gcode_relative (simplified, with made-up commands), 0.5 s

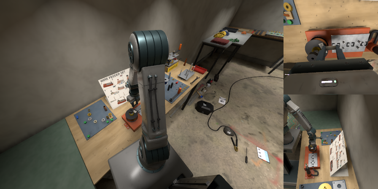R 413 -96 147, 0 0 -100, 22 -98 0, 33. Base. Camera -10 108 765, 57 -36 -73, -54 -84 0

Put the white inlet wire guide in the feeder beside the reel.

G91 G1 X-17.0 Y-22.3 Z-39.4 A-0.2 B0.1 C-1.5 S19.2
